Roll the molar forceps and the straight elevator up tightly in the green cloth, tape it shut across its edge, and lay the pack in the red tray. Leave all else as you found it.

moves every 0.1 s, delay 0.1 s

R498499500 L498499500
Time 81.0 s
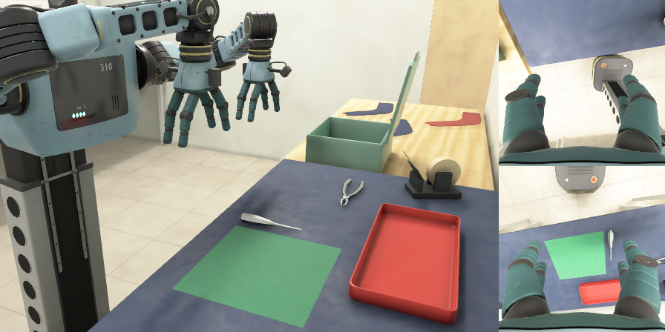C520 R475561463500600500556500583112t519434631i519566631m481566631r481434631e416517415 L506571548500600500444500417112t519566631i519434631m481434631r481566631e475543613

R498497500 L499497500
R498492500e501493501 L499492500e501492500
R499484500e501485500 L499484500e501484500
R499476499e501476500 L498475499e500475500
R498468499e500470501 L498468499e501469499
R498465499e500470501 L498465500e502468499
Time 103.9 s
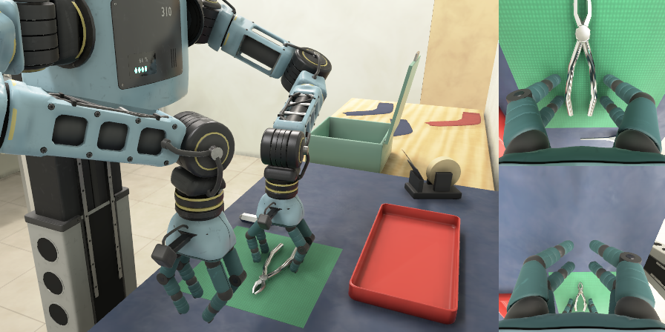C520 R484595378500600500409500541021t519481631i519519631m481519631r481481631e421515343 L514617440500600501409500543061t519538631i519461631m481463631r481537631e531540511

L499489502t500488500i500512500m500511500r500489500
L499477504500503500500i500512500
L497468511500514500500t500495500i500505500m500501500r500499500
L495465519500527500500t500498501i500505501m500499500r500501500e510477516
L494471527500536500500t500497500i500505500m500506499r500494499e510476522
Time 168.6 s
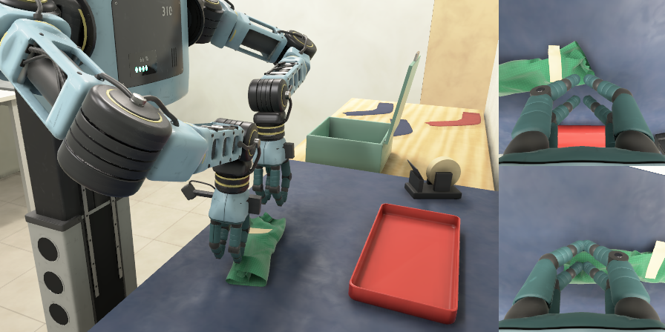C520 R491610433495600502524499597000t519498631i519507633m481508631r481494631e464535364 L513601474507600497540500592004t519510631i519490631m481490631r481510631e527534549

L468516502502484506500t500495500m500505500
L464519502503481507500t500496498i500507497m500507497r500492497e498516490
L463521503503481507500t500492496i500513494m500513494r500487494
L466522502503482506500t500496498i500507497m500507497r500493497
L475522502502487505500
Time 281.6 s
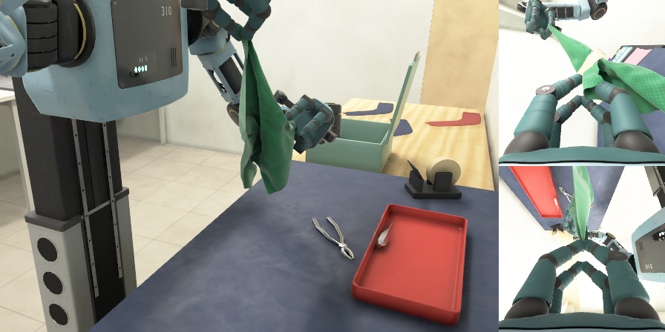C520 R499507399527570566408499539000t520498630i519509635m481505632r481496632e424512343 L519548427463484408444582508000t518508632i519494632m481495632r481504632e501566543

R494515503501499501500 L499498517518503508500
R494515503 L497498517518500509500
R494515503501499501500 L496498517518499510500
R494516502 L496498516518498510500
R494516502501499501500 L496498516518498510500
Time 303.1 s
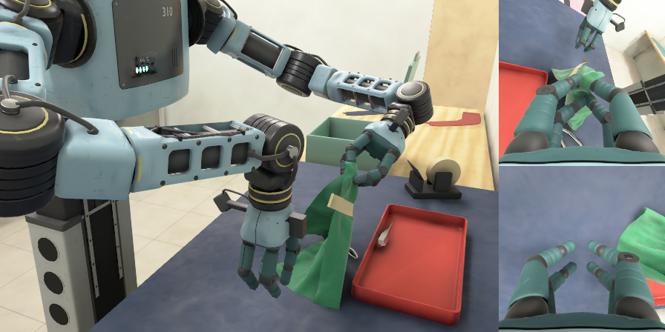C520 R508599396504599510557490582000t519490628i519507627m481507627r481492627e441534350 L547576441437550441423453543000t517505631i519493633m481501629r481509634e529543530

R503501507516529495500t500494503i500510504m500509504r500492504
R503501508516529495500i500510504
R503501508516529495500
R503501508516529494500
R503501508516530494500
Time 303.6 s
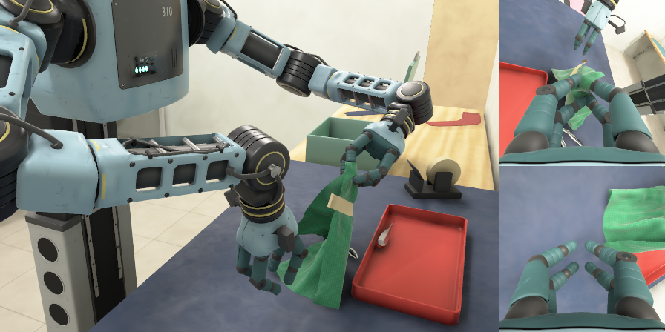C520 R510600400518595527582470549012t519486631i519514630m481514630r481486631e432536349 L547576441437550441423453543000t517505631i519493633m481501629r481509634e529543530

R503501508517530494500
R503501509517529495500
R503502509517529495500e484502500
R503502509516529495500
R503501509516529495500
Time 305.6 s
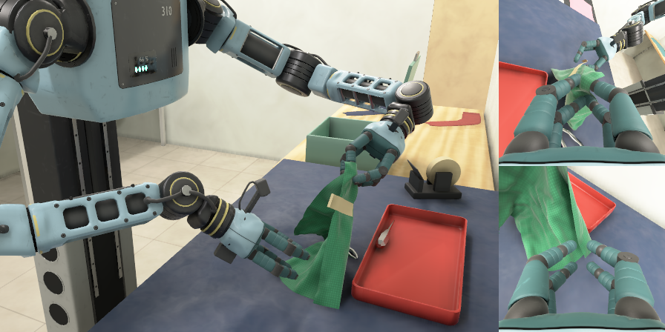C520 R518602414584554503515482403013t519485631i519515631m481515631r481485631e404568379 L547576441437550441423453543000t517505631i519493633m481501629r481509634e529543529

R500500501502505499500
hold
hold
hold
hold
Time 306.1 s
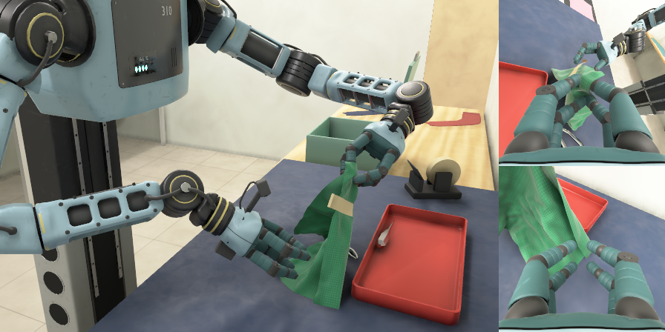C520 R519602414585553499508485401013t519485631i519515631m481515631r481485631e403570382 L547576441437550441423453543000t517505631i519493633m481501629r481509634e529543529

hold
hold
R505505500500502497500
R512511499499504495500
R518515498499506492500
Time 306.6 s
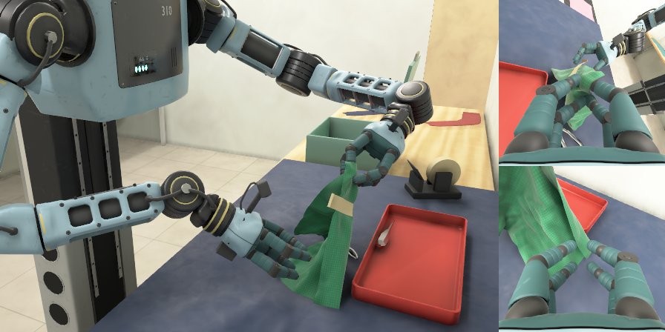C520 R520603414586551497506485401013t519485631i519515631m481515631r481485631e404571384 L547576441437550441423453543000t517505631i519493633m481501629r481509634e529543529

R520516498499507492500
R518514499
R516511499500503496500
R514508498
R514507498
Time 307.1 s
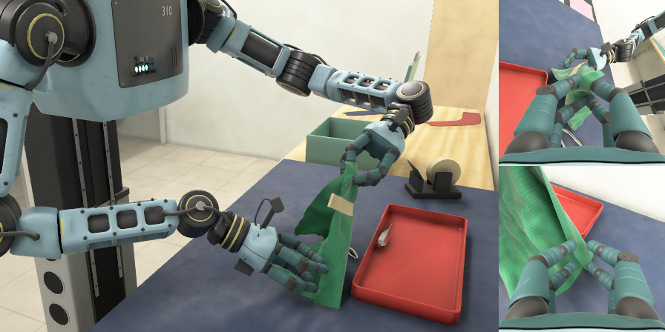C520 R528609413589544492499484401013t519485631i519515631m481515631r481485631e407575393 L547576441437550441423453543000t517505631i519493633m481501629r481509634e529543529

R514506498e516503500
R513505498
R509503499
hold
hold
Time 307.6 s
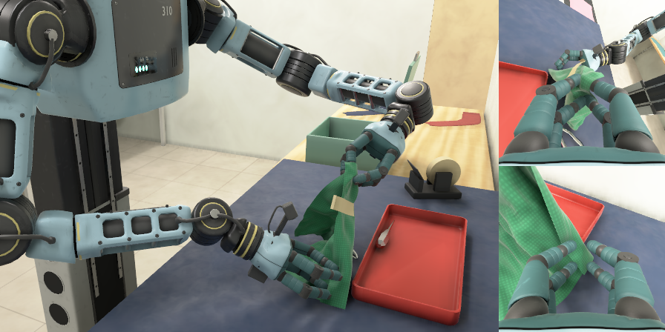C520 R533611413589544492499484401013t519485631i519515631m481515631r481485631e412576393 L547576441437550441423453543000t517505631i519493633m481501629r481509634e529543529

hold
R492497501
R486494503499500500500t500498500i500502500m500502500r500498500
R481492506497501500500
R481492509494501500500
R482494512490502500500
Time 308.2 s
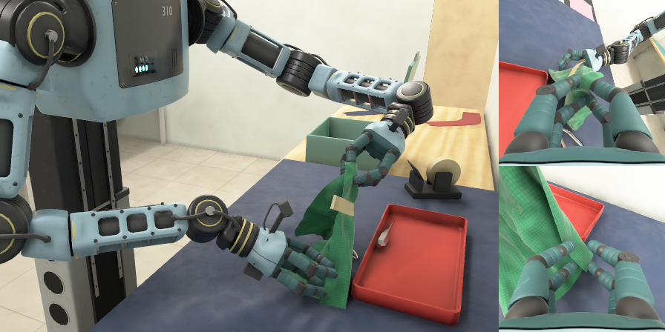C520 R529609414589544491498482402016t519484631i519516631m481516631r481484631e407576394 L547576441437550441423453543000t517505631i519493633m481501629r481509634e529543529

R486495514488502501500e493503516
R491497511490502501500e497503513
Re500502507
R498498502498501500500
hold
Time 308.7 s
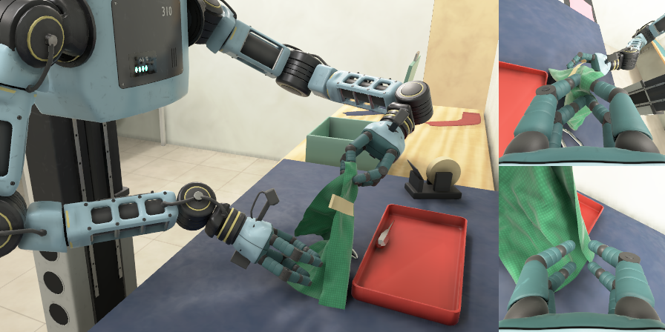C520 R525608418588544483497470405017t519483631i519517631m481517631r481483631e405576399 L547576441437550441423453543000t517505631i519493633m481501629r481509634e529543529

hold
hold
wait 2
R505501500
R511502499
R515503498
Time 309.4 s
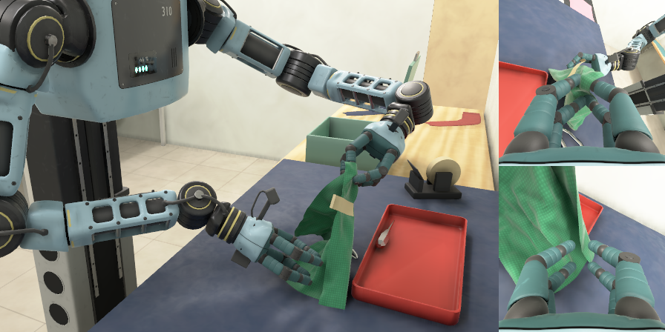C520 R526608418588543483496470405017t519483631i519517631m481517631r481483631e407577399 L547576441437550441423453543000t517505631i519493633m481501629r481509634e529543529

R517504497
R516504497
R514504496
R512504496
R511503496
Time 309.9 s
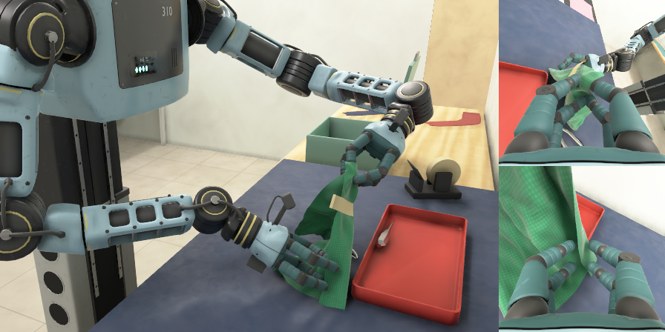C520 R533610416588543483496470405017t519483631i519517631m481517631r481483631e412578400 L547576441437550441423453543000t517505631i519493633m481501629r481509634e529543529

R508503497e510500496
hold
hold
hold
hold
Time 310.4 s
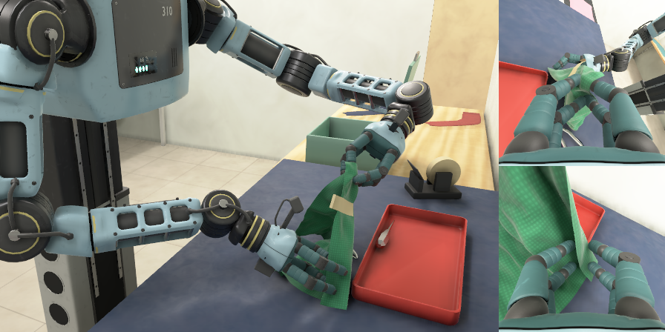C520 R535611415588544483496470405017t519483631i519517631m481517631r481483631e415578399 L547576441437550441423453543000t517505631i519493633m481501629r481509634e529543529

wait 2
Rt500505500i500495500m500496500r500505500
hold
Rt500505500m500496500
Rt500505500i500495500m500496500r500505500
Rt500505500i500495500m500496500r500505500
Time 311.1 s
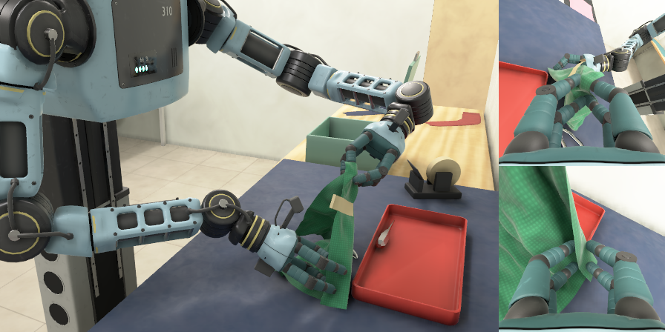C520 R535611415588544483496470405007t519489631i519512631m481513631r481488631e415578399 L547576441437550441423453543000t517505631i519493633m481501629r481509634e529543529

Rt500505500i500495500m500496500
Rt500505500i500495500m500496500r500505500
Rt500505500i500495500m500496500r500505500
Rt500506499i500494499m500496500r500505500
Rt500507499i500493499m500495500r500505500
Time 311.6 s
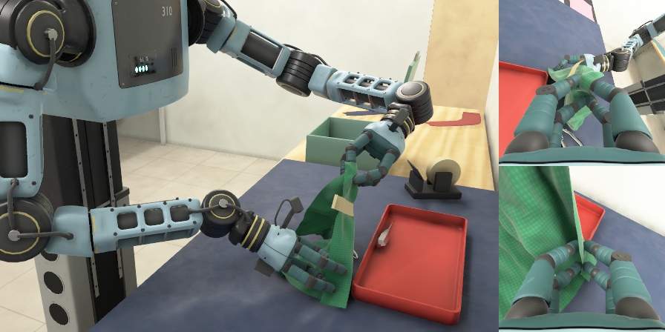C520 R535611415588544483496470405000t519494632i519509632m481509632r481493632e415578399 L547576441437550441423453543000t517505631i519493633m481501629r481509634e529543529

Rt500503499i500497499m500494500r500507500
Rm500493499r500507499
Rt500504498i500494498m500495498r500505498
Rt500517491i500476487m500477487r500523486
Rt500528482i500461472m500461471r500538470
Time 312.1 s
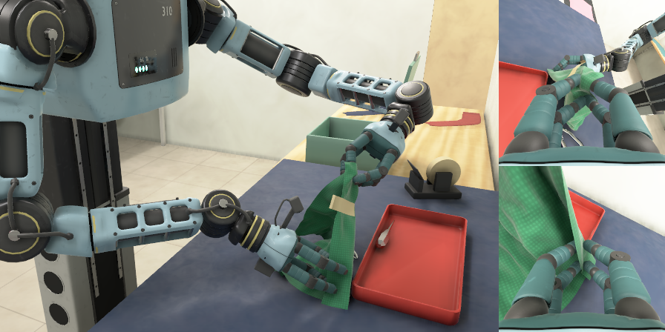C520 R535611415588544483496470405000t519494633i519509633m481509633r481494633e415578399 L547576441437550441423453543000t517505631i519493633m481501629r481509634e529543529

Rt500536473i500453456m500453456r500546455
Ri500453457m500454457
Rr500545456
R498498499 L498498500
R495489497497496505500r500544457 L496494502499500498500
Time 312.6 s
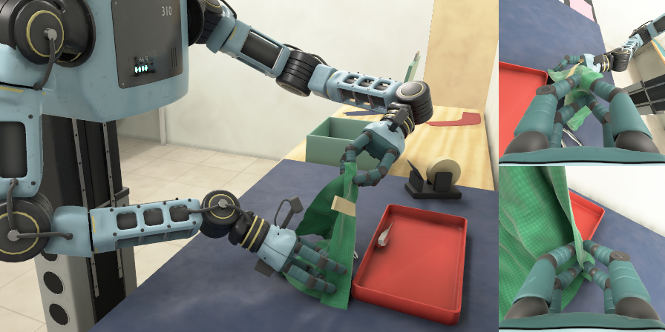C520 R535610415588543483496470405000t519495632i519508632m481508632r481496632e415578399 L547576441437550441423453543000t517505631i519493633m481501629r481509634e529543529

R491478494493492510500 L492488503498500496500
R488469492490488514500 L489483504498500494500e499494518
R486466492489486516500 L487481504497500494500e499493520
R485464492488484517500 L487480505497500493500
R485464492488484518500 L487480505497500493500
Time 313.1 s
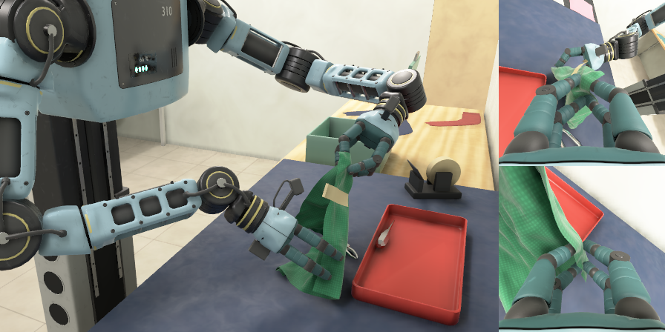C520 R531600412582556489515460410000t519495632i519508632m481508632r481496632e417574385 L543571443440553440420460544000t516505631i519493633m481501629r481509634e529541536

R485463492487484518500 L486479505497500493500
R484463492487484518500e525481468 L486480505497500493500
R484463493487484518500e527481472 L485480505496500493500
R483464493488485518500 L485481505496500493500
R481464494491486518500 L483483506497501494500
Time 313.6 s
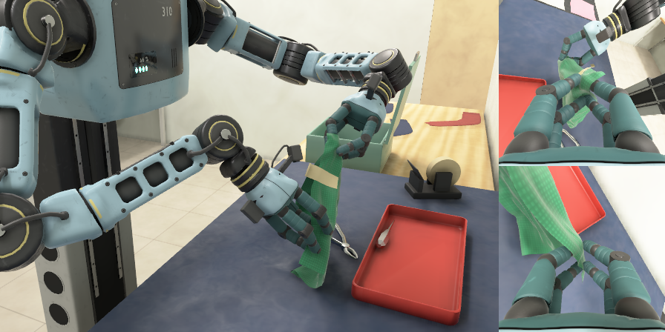C520 R525586410568573494544453424000t519495632i519508632m481508632r481496632e426567373 L538563445446556437416470545000t516505631i519493633m481501629r481509634e527539544

R478464495494487517500 L482484506497501494500
R476463496496488516500 L480486506497501495500
R474464497497489516500 L479488506497500495500
R473464497497490516500 L478490507498500495500
R473464497497490516500e526481488 L478490507498500495500
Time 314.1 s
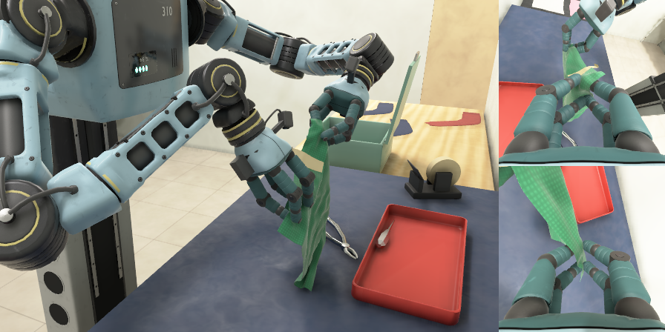C520 R516572408551586498565460435000t519495632i519508632m481508632r481496632e435561368 L531558447451558435414479546000t516505631i519493633m481501629r481509634e525536551

R473464498497490516500e527473481 L478491507498500495500
R474464497497490515500e527465477 L478491507498500495500
R474465497497490516500e526461477 L478491506498501495500
R474465497497490516500t499535474e524458478 L477491506498501495500
R473465497498490516500e520451477 L477491507497501495500
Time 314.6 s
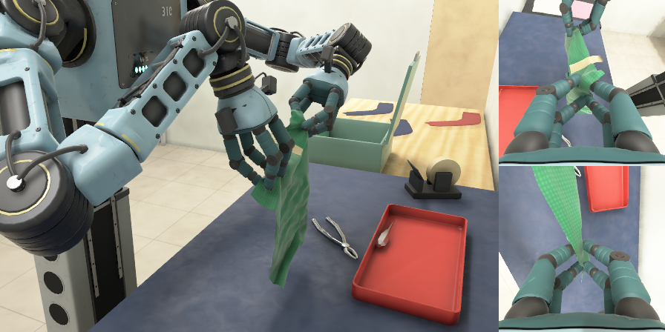C520 R505558407532595501581473447000t519495632i519508632m481508632r481496632e445549360 L523554450455560433413487547000t516505631i519493633m481501629r481509634e522533557

R473465497498490516500e516446477 L478492507497500495500
R474466497498490515500e512445480 L479492507497500496500
R476468497498491514500e508449483 L481493506498500496500
R483477498499494510500e505463490 L486495504t502482490i500532480m500521486r500467479
Lt502479488i500536475m500525482r500463474
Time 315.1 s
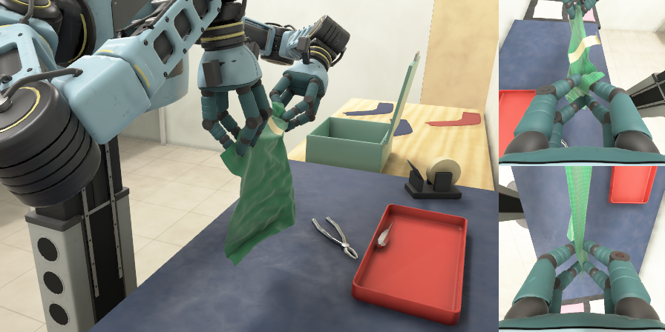C520 R495546406514599500590488459000t520495632i519507632m481508632r481496632e449529352 L515551452459560431412494547000t516506631i519493633m481501629r481509634e519530563

R496494499500499503500 Lt502476485i500540470m500529477r500459469
Lt503473482i500543465m500532473r500456464
Lt502471480i500546460m500535469r500453459
Lt502468477i500548454m500537464r500451453
hold
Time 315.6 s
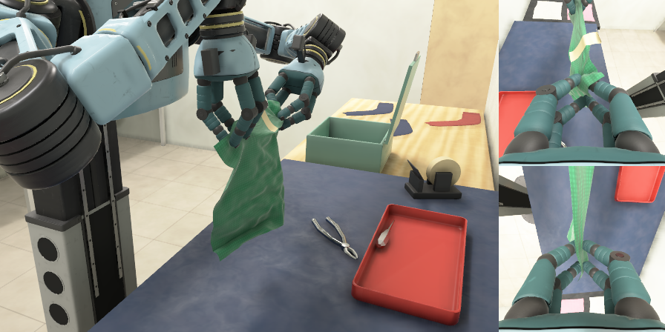C520 R494545406511599500591490460000t520495632i519507632m481508632r481495632e450527352 L514551452459560431412494547000t517505631i519493633m481502628r481509634e519530563

hold
hold
hold
hold
hold
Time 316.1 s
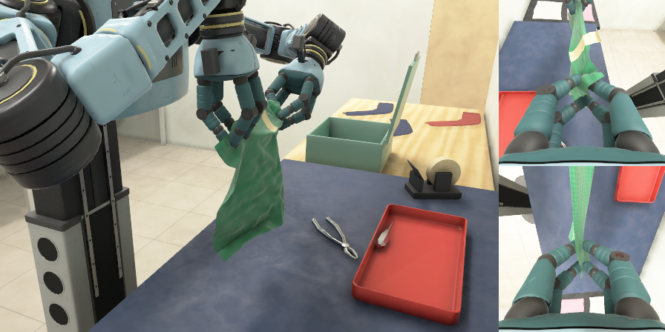C520 R494545406511599500591490460000t520495632i519507632m481508632r481495632e450527352 L514551452459560431412494547000t517505631i519493633m481502628r481509634e519530563

hold
hold
hold
hold
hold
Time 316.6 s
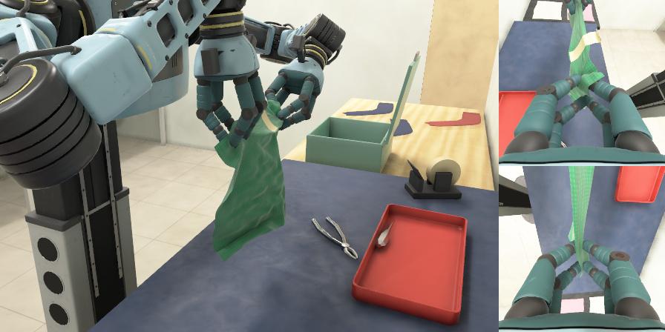C520 R494545406511599500591490460000t520495632i519507632m481508632r481495632e450527352 L514551452459560431412494547000t517505631i519493633m481502628r481509634e519530563

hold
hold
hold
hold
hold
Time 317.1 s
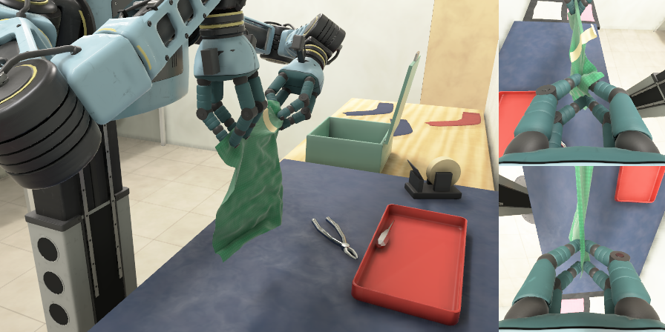C520 R494545406511599500591490460000t520495632i519507632m481508632r481496632e450527352 L514551452459560431412494547000t517505631i519493633m481502628r481509634e519530563

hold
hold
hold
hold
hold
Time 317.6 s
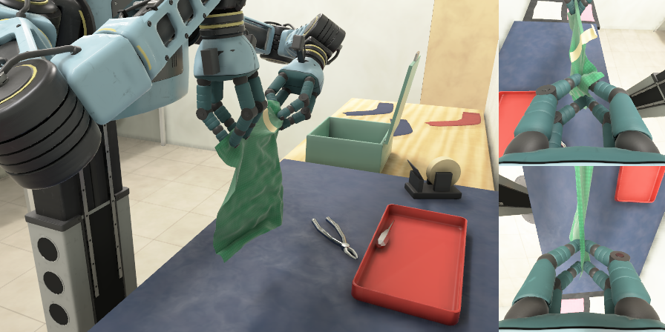C520 R494545406511599500591490460000t520495632i519507632m481508632r481496632e450527352 L514551452459560431412494547000t517505631i519493633m481502628r481509634e519530563

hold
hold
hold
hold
Rr500543459
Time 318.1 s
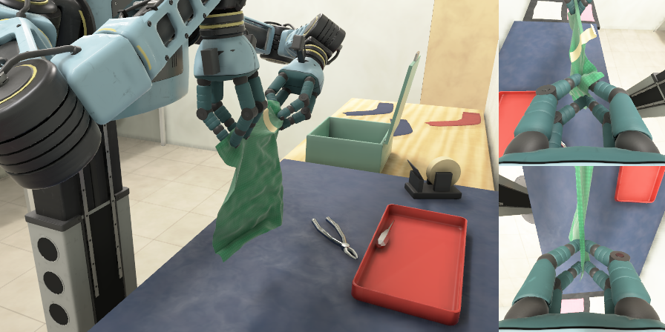C520 R494545406511599500591490460000t520495632i519507632m481508632r481496631e450527352 L514551452459560431412494547000t517505631i519493633m481502628r481509634e519530563

hold
hold
hold
hold
hold
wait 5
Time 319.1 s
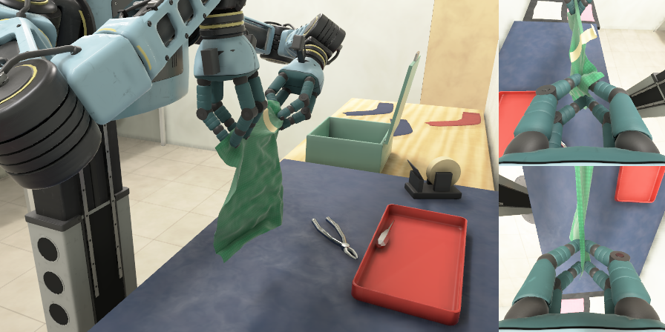C520 R494545406511599500591490460000t520495632i519507632m481508632r481496631e450527352 L514551452459560431412494547000t517505631i519493633m481502628r481509634e519530563

hold
hold
hold
hold
hold
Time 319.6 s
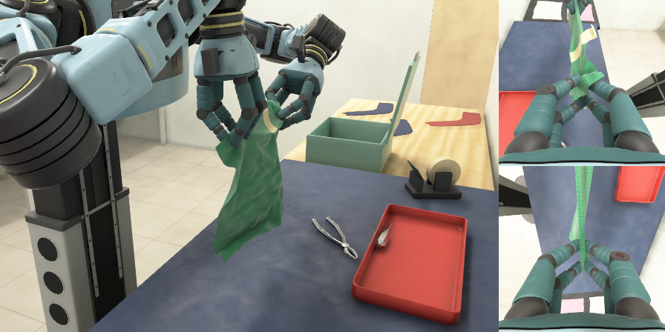C520 R494545406511599500591490460000t520495632i519507632m481508632r481496631e450527352 L514551452459560431412494547000t517505631i519493633m481502628r481509634e519530563

hold
hold
hold
hold
R488505504502500505500e494494495 L490505506502500504500
R477511509505500510500e489489492 L479510511504500508500
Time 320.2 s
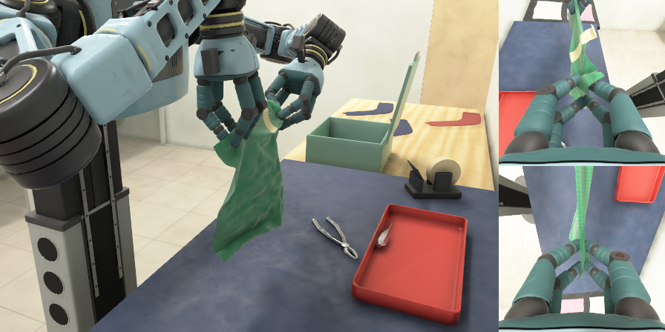C520 R494545406511599500591490460000t520495632i519507632m481509633r481497631e449527351 L514551452459560431412494547000t517505631i519493633m481502628r481509634e519530563

R466516514507501515500e486486491 L468515515505500511500
R460519516508501517500e484486491 L463518518506500513500
R457520517508501519500e484487491 L460519519506500514500
R457521518509501519500e485493493 L460520519507500515500
R457521518509500520500e488501496 L460520519507500516500
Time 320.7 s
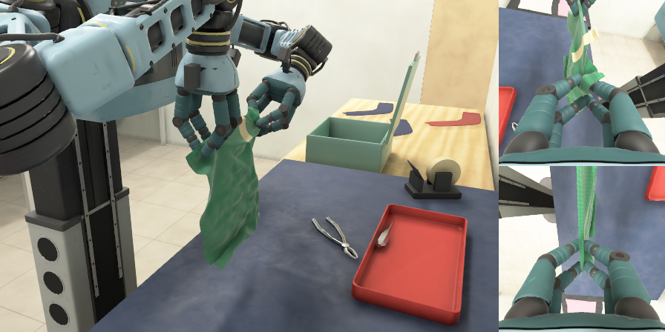C520 R480552412491599509591512460000t520494632i519507632m481509633r481497631e444521348 L501557458450557435414477546000t517505631i519493633m481502628r481509634e514528569

R459522517509501519500 L460521518507500516500t502469477
R468525513507500516500 L462521518507501515500
R480528508506501512500 L466523516507501514500
R494530501 L479526511505501510500
R506531496502500504500i500456459 L493529504503500506500
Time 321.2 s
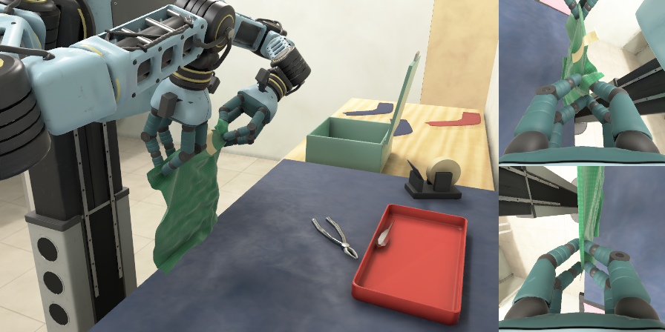C520 R468560418470594518586534462000t521494632i519506631m481509633r481497631e441525348 L487565464439552440421458544000t517505631i519493633m481502628r481509634e510527572

R516530492i500456460 L506530498
R523528489 L514529495
R527525488 L521527493
R528524487 L525524491
R528524486 L527522490
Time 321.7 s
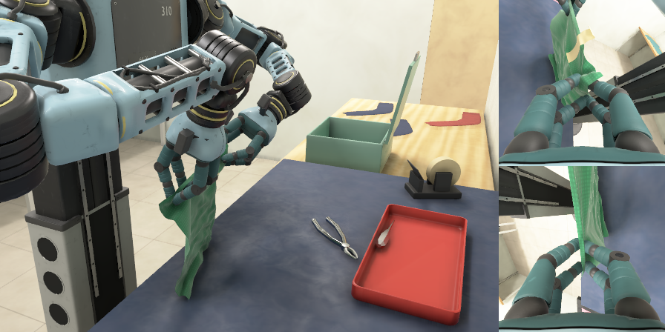C520 R475573415466592520585539463000t522494632i519505631m481509633r481497631e441530349 L490577463436550441423452543000t517505631i519493633m481502628r481509634e511535568

R528524486 L528521489
R528525486500501500500 L528521489
R528525486501501501500 L528522489
R528526487501501502500 L528523490
R527527487501500502500 L527524490
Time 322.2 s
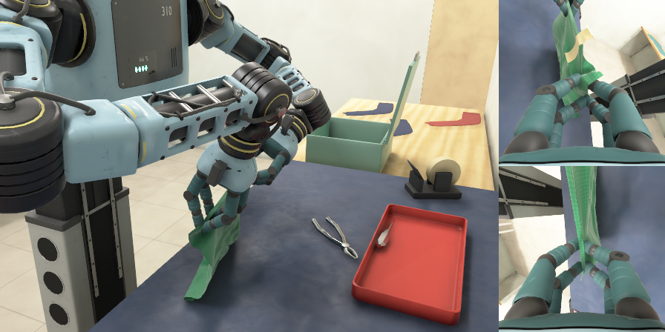C520 R486583410465591521584540463000t522494632i519505631m481509633r481497631e445534352 L501585458436550441423453543000t517505631i519493633m481502628r481509634e514543561

R527527487501500503500 L527524490
R527528487 L526524490e508513478
R527527487501501502500 L526524490e508512478
R526527487501501502500 L526524490e508511477
R524526488 L526523490
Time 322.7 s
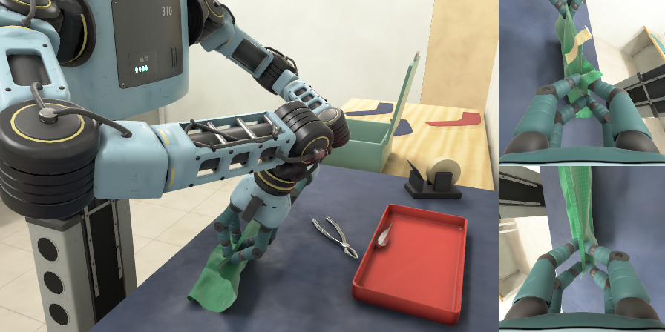C520 R497593405461589523582545464000t522494632i519505631m481509633r481497631e452537357 L511595453436550441423452543000t517505631i519493633m481502628r481509634e516548552

R522524489500500501500 L524522491
R521523490 L523520491
R520522490 L522519492
R520522490 L521519492
R520521490 L520519492
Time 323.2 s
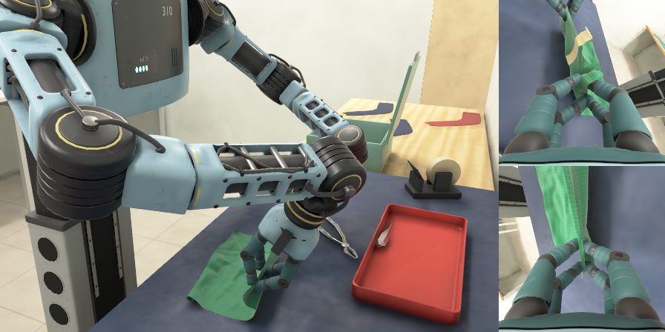C520 R506603402459588523581547465000t522494632i519505631m481509633r481497631e459540363 L521603449436550441423452543000t517505631i519493633m481502628r481509634e518553543

R519521490 L520518492
R519521490 L520518492
R519521491 L520517493
R517520491 L518516493
R512514494 L513511496
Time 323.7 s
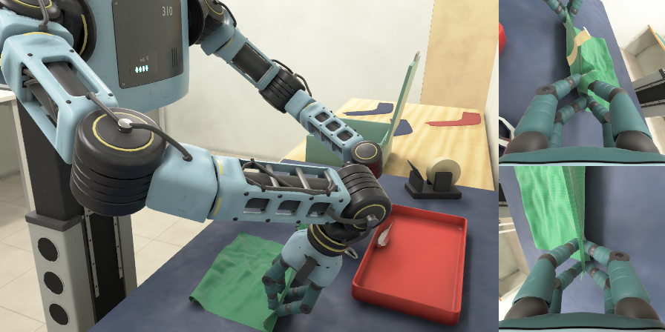C520 R514611398459588523581547465000t522494632i519505631m481509633r481497631e465542370 L529611445436550441423452543000t517505631i519493633m481502628r481509634e520555533

R506508496
hold
hold
hold
hold
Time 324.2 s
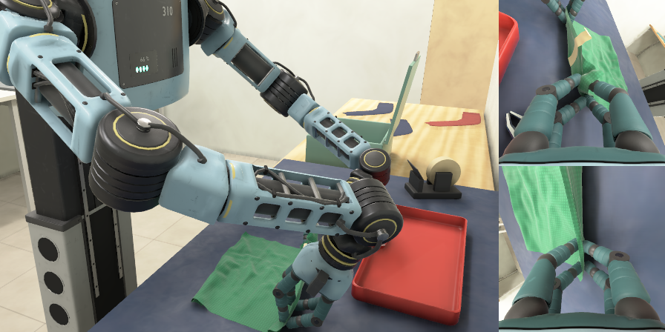C520 R517614397460589523581546465000t522494632i519505631m481509633r481497631e466542372 L532613444437550441423453543000t517505631i519493633m481502628r481509634e520556531

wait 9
R500500498t498534475i500459463m500455460r500541462 L500500501
Rt498521486i500472480m500468477r500527480 L501500500
Rt498501496i500497496m500493494r500502496 L502500500
R500499498t498491499i500511501m500507498r500488500 L502499500
R500499498t498489500i500512501m500508499r500486501 L502499500
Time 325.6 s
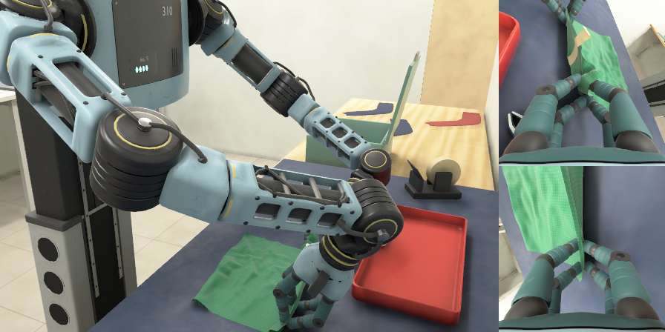C520 R517614397460589523581546465000t521491630i519507630m481510631r481494630e467542372 L532613444437550441423453543000t517505631i519493633m481502628r481509634e520556530

R501499498t497490500i500512501m500509499r500486501
Rt498496500i500505500m500504500r500494500 L501499499t502474482i500543463m500532472r500455462
Rt499500500i500501500r500499500 Lt502479488i500537473m500526481r500461472
R500499500i500499500 Lt502484492i500530481m500519488r500468480
Lt502485492i500529482m500518489r500469481
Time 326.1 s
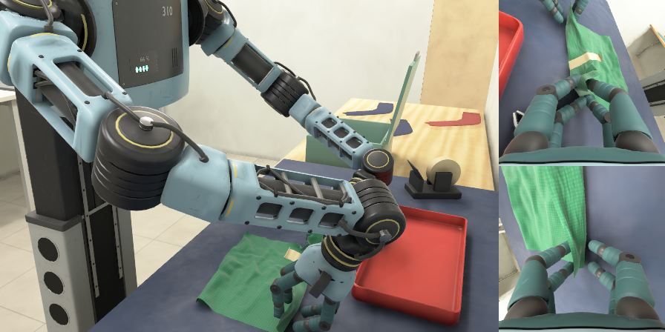C520 R518614396460589523581546464017t518484631i519517631m481517631r481483631e467542372 L533613444436550441423453543000t517504630i519493633m481501629r481509634e521555529

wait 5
R498499501
hold
hold
hold
hold
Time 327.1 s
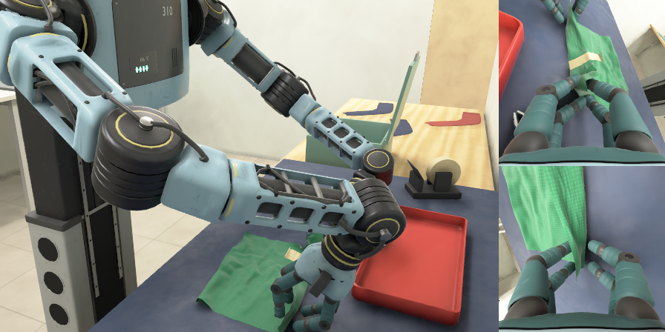C520 R518614396460589523581546464016t518484631i519516631m481517631r481484631e467542372 L533613444437550441423453543000t517504630i519493633m481501629r481509634e521555529

R497500502497500493500t500499500i500501500r500499500
R494501504493500485500e479497476
R492502506491500479500
R491502507491500477500 L499499500
R492502510492500480500
R496501513494500484500
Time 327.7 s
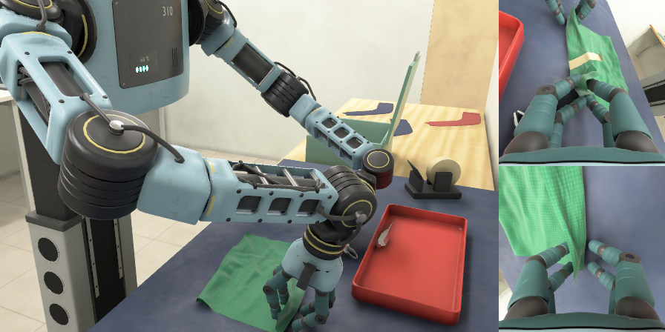C520 R516615398480597513589523461018t518483631i519517631m481517631r481483631e457541362 L533613444437550441423453543000t517504630i519493633m481501629r481509634e521555529

R501501518496500490500
R506500522
R508500525
R509499526500500499500
R509499526
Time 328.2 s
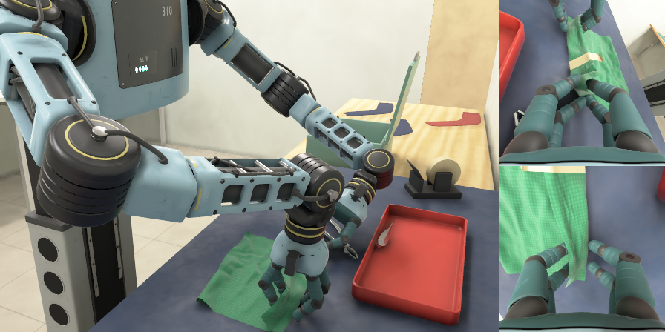C520 R518615405491599509591511460018t518483631i519517631m481517631r481483631e458543364 L533613444437550441423453543000t517504630i519493633m481501629r481509634e521555529

R509498524
R509497521
R509495517
hold
R503497505
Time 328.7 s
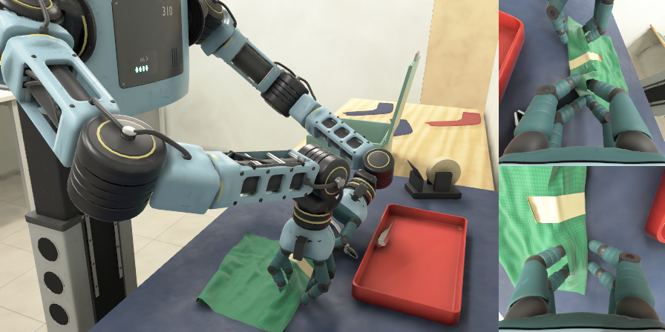C520 R522614414492599509591511460018t518483631i519517631m481517631r481483631e463544369 L533613444437550441423453543000t517504630i519493633m481501629r481509634e521555529

hold
hold
hold
Rt500504500i500495500m500496500r500505500
R499499500
Rt500504500
